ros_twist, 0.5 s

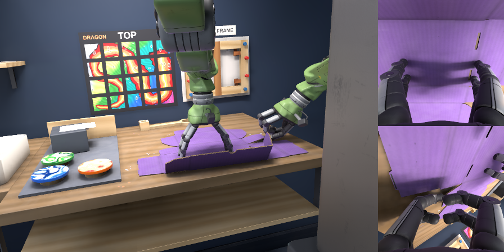R 646 -178 15, 29 55 -78, -21 83 51, 0, tips 0 -1 147, 18 11 108, -18 11 108, -18 -11 108. L 582 47 14, 1 0 -100, 0 100 0, 126, tips 18 74 147, 18 -74 146, -18 -74 146, -18 74 147. Base. Camera -223 229 320, 95 -16 -26, -18 -98 -6

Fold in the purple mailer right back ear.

right_twist: {linear: {x: 0.000, y: 0.049, z: 0.068}, angular: {x: 0.21, y: 0.01, z: 0.08}}
right_gripper: {position: 0.000}
right_thumb: {thumb_x: -0.002, thumb_y: -0.001, thumb_z: 0.000}
right_index: {index_x: 0.000, index_y: 0.000, index_z: 0.000}
right_middle: {middle_x: 0.000, middle_y: 0.000, middle_z: 0.000}
right_ring: {ring_x: 0.000, ring_y: 0.000, ring_z: 0.000}
left_twist: {linear: {x: 0.000, y: 0.000, z: 0.000}, angular: {x: 0.00, y: 0.00, z: 0.00}}
left_gripper: {position: 0.118}
left_thumb: {thumb_x: 0.000, thumb_y: 0.000, thumb_z: 0.000}
left_index: {index_x: 0.000, index_y: 0.002, index_z: 0.002}
left_middle: {middle_x: 0.000, middle_y: 0.000, middle_z: 0.000}
left_ring: {ring_x: 0.000, ring_y: 0.002, ring_z: 0.002}
cmd_vel: {linear: {x: 0.000, y: 0.000}, angular: {z: 0.000}}
